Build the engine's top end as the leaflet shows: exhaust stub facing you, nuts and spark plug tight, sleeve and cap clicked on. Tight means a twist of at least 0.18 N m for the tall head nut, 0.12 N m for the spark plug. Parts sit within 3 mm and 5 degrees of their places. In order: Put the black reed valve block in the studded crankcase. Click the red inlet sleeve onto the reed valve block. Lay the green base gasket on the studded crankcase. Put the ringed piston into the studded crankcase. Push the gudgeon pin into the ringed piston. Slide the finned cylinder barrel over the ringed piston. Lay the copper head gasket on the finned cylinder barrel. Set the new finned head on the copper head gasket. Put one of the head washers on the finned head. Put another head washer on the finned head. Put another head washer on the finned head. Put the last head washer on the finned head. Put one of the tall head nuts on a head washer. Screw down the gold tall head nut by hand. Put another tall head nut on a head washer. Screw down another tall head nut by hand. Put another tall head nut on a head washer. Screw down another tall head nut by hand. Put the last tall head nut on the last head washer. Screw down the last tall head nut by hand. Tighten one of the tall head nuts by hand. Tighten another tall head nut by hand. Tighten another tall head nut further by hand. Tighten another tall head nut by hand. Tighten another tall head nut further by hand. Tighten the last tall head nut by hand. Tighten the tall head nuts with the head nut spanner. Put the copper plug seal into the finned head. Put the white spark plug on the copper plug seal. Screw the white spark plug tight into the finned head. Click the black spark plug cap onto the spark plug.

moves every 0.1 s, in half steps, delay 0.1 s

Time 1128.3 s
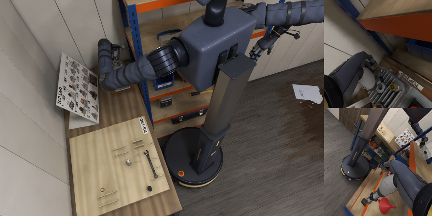C556 R647723491500600500412500452096t515488623i521606624m504606625r487607622l472604602e669623449 L420741517501600500491500400001t521463607i518439608m506455563r490457556l478458551e433687416

hold
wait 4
L504500501500510500500
L504500501500520500500
L504500501500524500500
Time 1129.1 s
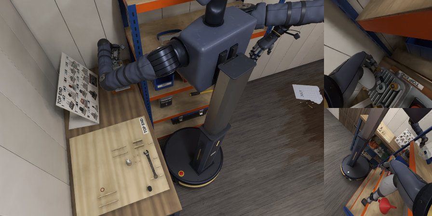C556 R647723491500600500412500452096t515488623i521606624m504606625r487607622l472604602e669623449 L420741517500600501486501401001t521463607i518439608m506455563r490457556l478458551e433687416

L502500501500524500500
L502500501
L502500501498506500500t499473478i507529475
hold
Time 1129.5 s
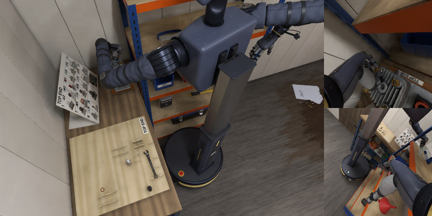C556 R647723491500600500412500452096t515488623i521606624m504606625r487607622l472604602e669623449 L420741517500600501474501403001t521463607i518439608m506455563r490457556l478458551e433686419

hold
hold
Lt502474479
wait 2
L504500501500508498500
L504500501500518498500
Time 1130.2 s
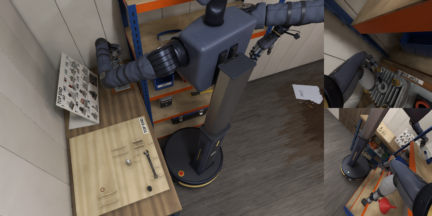C556 R647723491500600500412500452096t515488623i521606624m504606625r487607622l472604602e669623449 L420741517500600501473501404000t515462606i518439608m506455563r490457556l478458551e433686419

L504500501498522500500
L504500501498522500500t505475480
L506500501500514500500t506475482i507530474
L506500501500506500500
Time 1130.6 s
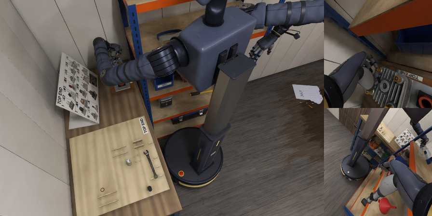C556 R647723491500600500412500452096t515488623i521606624m504606625r487607622l472604602e669623449 L419741517501600501459501409000t513461605i518439608m506455563r490457556l478458551e434685423

hold
hold
hold
hold
hold
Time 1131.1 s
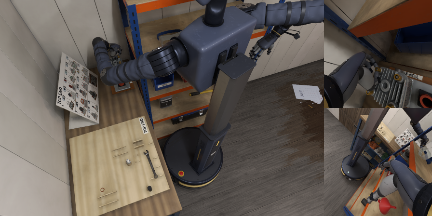C556 R647723491500600500412500452096t515488623i521606624m504606625r487607622l472604602e669623449 L419741517501600501457501410000t513461605i518439608m506455563r490457556l478458551e434685423

L502498500500500500500
hold
hold
hold
L502500500500500500500t508475481
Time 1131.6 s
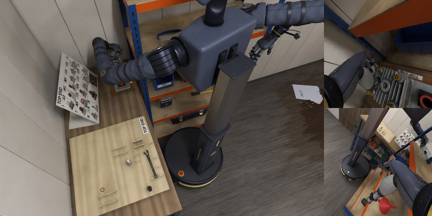C556 R647723491500600500412500452096t515488623i521606624m504606625r487607622l472604602e669623449 L419741517501600501457502410000t513461605i518439608m506455563r490457556l478458551e434685423

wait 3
Lt506481488i505523484
Lt501494497i501508496
Lt500501500i500499500
Lt500502500i500497500
Lt500503500i500496500
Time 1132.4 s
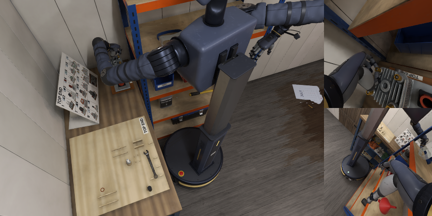C556 R647723491500600500412500452096t515488623i521606624m504606625r487607622l472604602e669623449 L419741517501600502457502410000t513462606i518439608m506455563r490457556l478458551e434685423

L500500500t501505500i500496500m500500501
Lt502511501i499495499m500501505r500500503l500500503
Lt503509502m500502507r500502506l500501504
Lt503505500i499499499m500501507r501504505l501502506
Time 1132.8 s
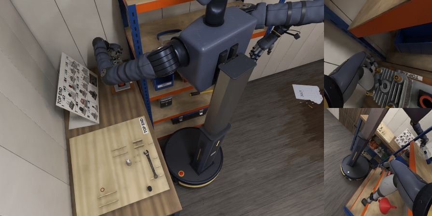C556 R647723491500600500412500452096t515488623i521606624m504606625r487607622l472604602e669623449 L420741517501600501457502410009t514469606i518434608m506455564r490457557l478458552e434685423

Lm500500506r500502505l501501503
Lr500501504
Lt501500500r500499503l500500502
Lm500500501r500500502
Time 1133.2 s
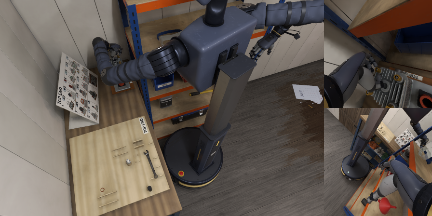C556 R647723491500600500412500452096t515488623i521606624m504606625r487607622l472604602e669623449 L420741517501600501457502410014t516474606i517432607m506456573r490460564l478460557e434685423

hold
Lm500500501
Ll501501501
hold
L500494500
L502478500498500500500
L504464499498496500500
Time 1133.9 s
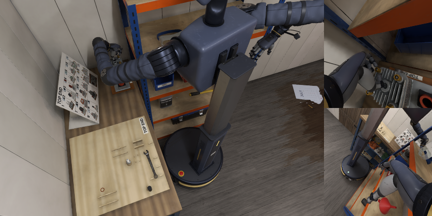C556 R647723491500600500412500452096t515488623i521606624m504606625r487607622l472604602e669623449 L420741517501600501457502410014t517474606i517432607m506456574r490460566l479461559e434685423

L504470499498482500500
L504482501498470500500
L502490500500466500500
L502492500500466500500
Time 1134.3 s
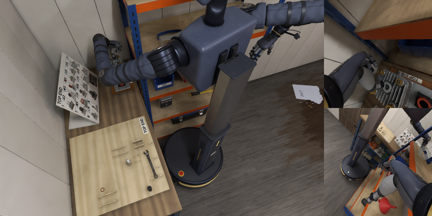C556 R647723491500600500412500452096t515488623i521606624m504606625r487607622l472604602e669623449 L420735517501600500469500405014t517474606i517432607m506456574r490460566l479461559e432684420

L501494498500466500500
L502492500500466500500
L502492500498466500500
L502492500498466500500
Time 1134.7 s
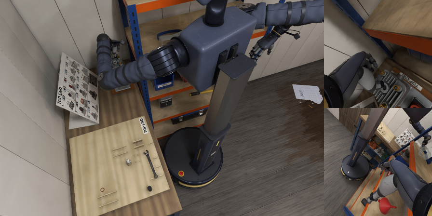C556 R647723491500600500412500452096t515488623i521606624m504606625r487607622l472604602e669623449 L421733517501600500494500400014t517474606i517432607m506456574r490460566l479461559e431685415

L502492500500466500500
L502490500500466500500
L502492500498466500500
L502492500498468500500
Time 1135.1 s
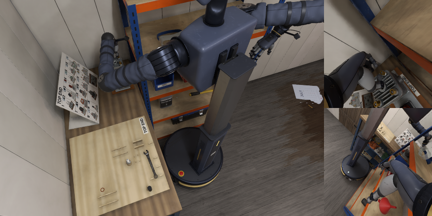C556 R647723491500600500412500452096t515488623i521606624m504606625r487607622l472604602e669623449 L421731517501600500520499402014t517474606i517432607m506456574r490460566l479461559e432686414

L502494500500474500500
L502496500500482500500
L500498500500490500500
hold
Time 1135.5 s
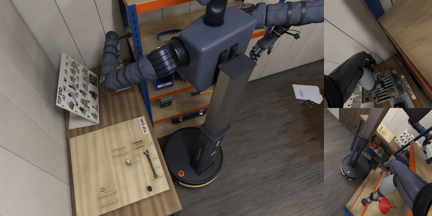C556 R647723491500600500412500452096t515488623i521606624m504606625r487607622l472604602e669623449 L421730517501600499539499408014t517474606i517432607m506456574r490460566l479461559e433687414

hold
hold
Lt500501502i499498503
Lt501507510i498490512
Lt500521517i497476517
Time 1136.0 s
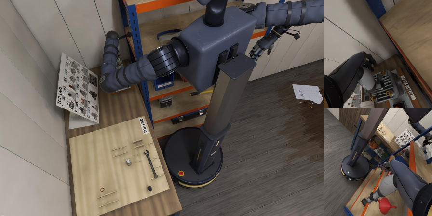C556 R647723491500600500412500452096t515488623i521606624m504606625r487607622l472604602e669623449 L421730517501600499540499408016t517475608i517431610m506456574r490460566l479461559e433688414

Lt499532514i499469511
Lt500529506i501476503
Lt498517500i501488499
hold
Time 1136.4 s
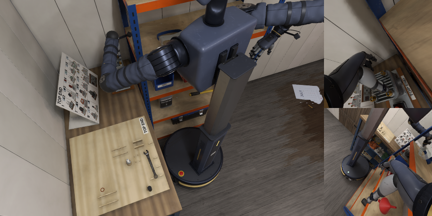C556 R647723491500600500412500452096t515488623i521606624m504606625r487607622l472604602e669623449 L421730517501600499540499408063t517506624i515398624m506456574r490460566l479461559e433687414

Lt498502499i500499500
hold
hold
Lt500494501i500502501
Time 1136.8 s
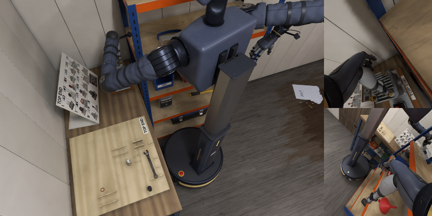C556 R647723491500600500412500452096t515488623i521606624m504606625r487607622l472604602e669623449 L421730517501600499540499408072t515512623i515394624m506456574r490460566l479461559e433687414

Lt500484502i500510502
Lt500484501i500511501
Lt500487500i500513500
Lt500489500i500511500
Lt500485500i500513500
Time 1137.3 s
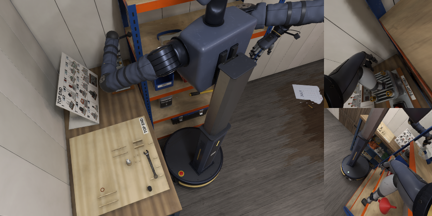C556 R647723491500600500412500452096t515488623i521606624m504606625r487607622l472604602e669623449 L421730517501600499540499408048t515495624i515407625m506456574r490460566l479461559e433687414

Lt500485500i500513500
Lt500489500i500512500
Lt500499500i500507500
Lt501482495i502521495m500500498r500500498l500500499
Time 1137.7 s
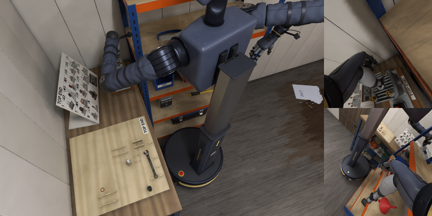C556 R647723491500600500412500452096t515488623i521606624m504606625r487607622l472604602e669623449 L421730517501600499540499408023t515478624i515424625m506456574r490460566l479461559e433687414

Lt500498500i500505500m499500500r500499500l500500501
Lt502482495i502517495m500500499r500500499l500500499
Lt500507502i499493502m500500501r500500501l500500501
Li499493502
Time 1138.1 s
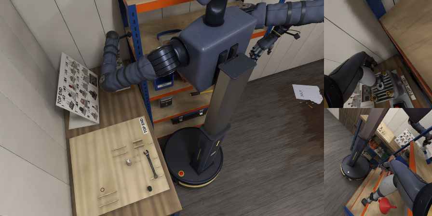C556 R647723491500600500412500452096t515488623i521606624m504606625r487607622l472604602e669623449 L421730517501600499540499408007t516469623i516438624m506457573r490460565l479461559e433687414

hold
L500506500500496502500
L498514500500492502500
L498522500500494500500e502504501
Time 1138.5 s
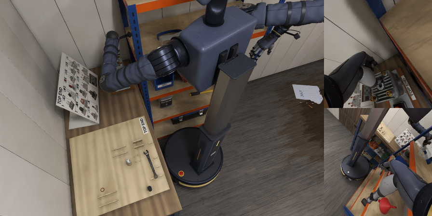C556 R647723491500600500412500452096t515488623i521606624m504606625r487607622l472604602e669623449 L421730517500600499541499409017t515475624i515431625m506456574r490460566l478461560e433688414

L498524500500494500500
L498522500
L500520500
L500512500
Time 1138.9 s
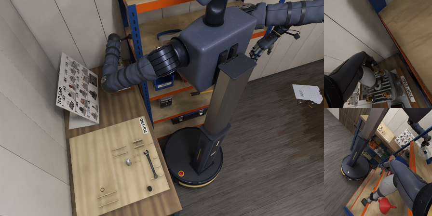C556 R647723491500600500412500452096t515488623i521606624m504606625r487607622l472604602e669623449 L421735517500600499545499411017t515476624i515431626m506456574r490460566l478461560e434689415

hold
L500500500
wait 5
Lt500494500i500505500
hold
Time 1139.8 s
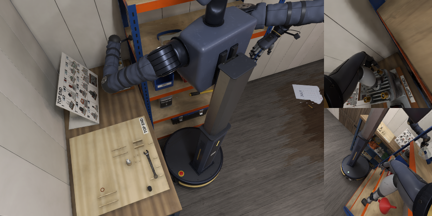C556 R647723491500600500412500452096t515488623i521606624m504606625r487607622l472604602e669623449 L421737517500600499545499411017t515476624i515431626m506456574r490460566l478461560e435690415

Lt500494500i500506500
Lt499495500i500506500
Lt499496500i500506500
Lt500495500i501506500
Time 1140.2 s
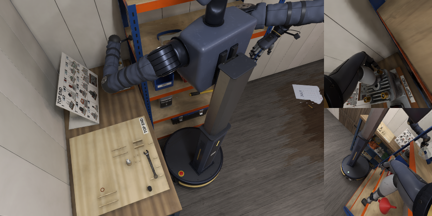C556 R647723491500600500412500452096t515488623i521606624m504606625r487607622l472604602e669623449 L421737517500600499545499411005t515468625i516439626m506456574r490460566l478461560e435690415

Lt500495500i500501500
Lt500495500
Lt501494498i501509497r500500499l501500499
Lt501489496i502516495m500500497r500500497l501500497
Lt502484493i504521492
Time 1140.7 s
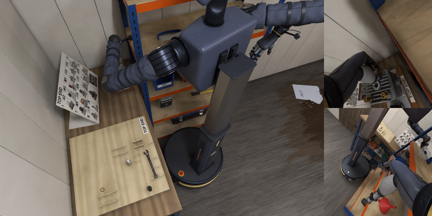C556 R647723491500600500412500452096t515488623i521606624m504606625r487607622l472604602e669623449 L421736517500600499545500411001t515464625i516440626m506456574r490460565l479461559e435690415

Lm500500497r500500497l501500497
Li503518493m500500497r500500497l501500497
Lm500500497r500500497
Lm500500497r500500497l500500498
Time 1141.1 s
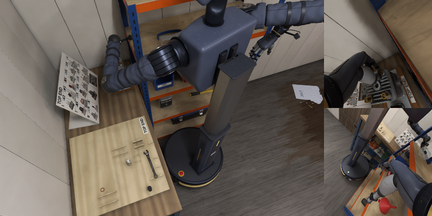C556 R647723491500600500412500452096t515488623i521606624m504606625r487607622l472604602e669623449 L420736517500600500545500411000t515462623i517445625m506456570r490460561l479461555e435690415

L500506500500506500500t505472487i506529484m500500497l500499498
L500508500500518500500t508456471i510545466m500500497r499499498
L500508500500526500500t510448460i513550455m499500497l501499498
L500508500500528500500i513550454m499500497r500499498l501499498
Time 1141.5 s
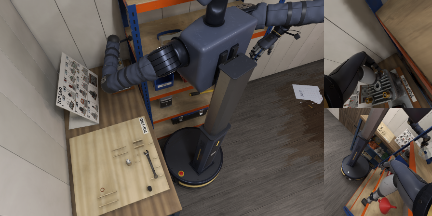C556 R648723491500600500412500452096t515488623i521606624m504606625r487607622l472604602e669623449 L421736517500600500537500407000t515462623i516444625m507455567r490460559l478460553e434689414

L500506502500522500500t509451462m499500497r500499498
Lt509453463i513553453m499500497l500499499
Lt508455464i514554452r499499499
hold
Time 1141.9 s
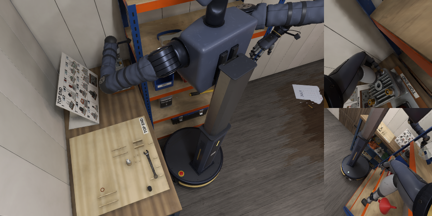C556 R647723491500600500412500452096t515488623i521606624m504606625r487607622l472604602e669623449 L421736516499600500526500403000t517457622i517440625m507455564r490459557l477459551e433688413

hold
Lt507455465i514555453m500500499r500498499
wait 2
L499502504
hold
Lt506456466i514558451
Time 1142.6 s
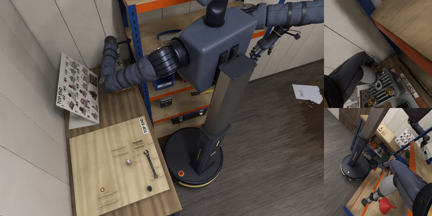C556 R648723491500600500412500452096t515488623i521606624m504606625r487607622l472604602e669623449 L421736516499600500526500403000t517457622i516438625m507455562r490457556l477459551e433687413

hold
Lt502470483i508542477
Lt500494498i501509498l501500500
Lt500501500i500499500l500500501
Lt501500499i500497500l500500501
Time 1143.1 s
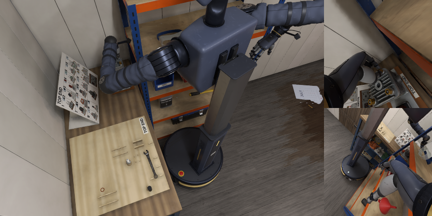C556 R648723491500600500412500453096t515488623i521606624m504606625r487607622l472604602e669623449 L421736516499600500526501403000t516460623i516438625m507455562r490457556l477459551e433687413

Lt500500499i500496500l499500500
Lt500506500i500493500m500501502r500501501l500501501
Lt499513501m500501505r500501502l501501503
Lt499514501i500498500m500501506r500502506l501500503
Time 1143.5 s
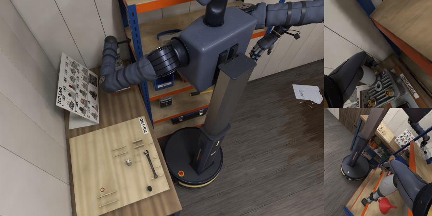C556 R647723491500600500412500453096t515488623i521606624m504606625r487607622l472604602e669623449 L421736516500600500526500403005t517464623i516433625m507455563r490457556l476459552e433687413

Lt499508501i499501500m500500506r500501504l502501504
Lm500500506r500501506l501500503
Lm500500502r500501505
Lm500500502r500502503l501500502
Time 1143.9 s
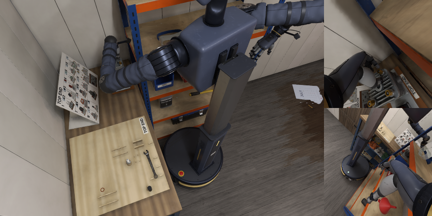C556 R647723491500600500412500453096t515488623i521606624m504606625r487607622l472604602e669623449 L421736517500600500526500403018t515476624i515431625m507456571r490459562l478460557e433687413

Lm500500502r500500502
Lr500500501
Ll500501501
Lm499500501
hold
L500502500500494500500
L499504502500482500500
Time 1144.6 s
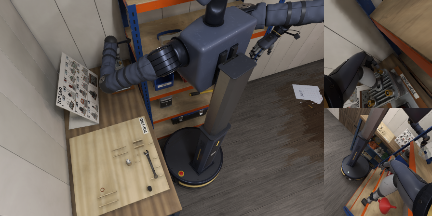C556 R647723491500600500412500452096t515488623i521606624m504606625r487607622l472604602e669623449 L421736516500600500526500403017t515476624i515431625m506457574r490460566l478461559e433687413

L501504504500478500500
hold
L500500502500496500500
hold
